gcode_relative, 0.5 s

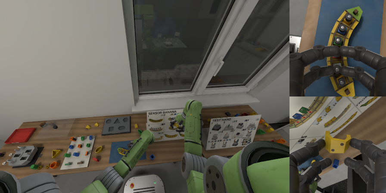R 431 -284 212, -3 21 -98, -68 -72 -14, 38, tips 18 -27 146, 18 27 147, -18 19 145, -18 -19 145. L 340 76 53, -6 52 -86, 99 11 0, 0, tips 19 8 130, 18 -5 130, -18 -13 131, -18 12 130. Base. Camera 112 -9 923, 68 -7 -73, -10 -100 0

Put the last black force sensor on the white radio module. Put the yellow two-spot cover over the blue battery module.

T1 G91 G1 X0.0 Y0.0 Z0.0 A0.0 B0.0 C0.0 S23.3
T2 G91 G1 X-0.4 Y0.1 Z-14.4 A0.0 B0.0 C0.0 S3.9
T2 M100 (thumb) 0.0 6.5 1.3
T2 M100 (index) 0.0 -8.2 0.7
T2 M100 (middle) 0.0 -5.1 1.5
T2 M100 (ring) 0.0 5.3 1.2
